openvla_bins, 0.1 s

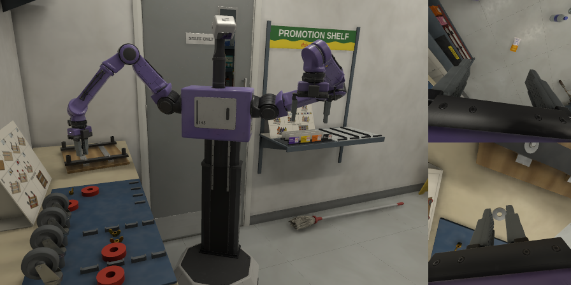R -616 48 1390, -1 96 27, 51 -23 83, 23. L 325 -82 1015, -2 96 27, 98 7 -19, 94. Base. Camera 550, 2 -96 -27

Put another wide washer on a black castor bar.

120 121 143 128 131 129 53 128 128 128 128 128 128 255 128 128 128
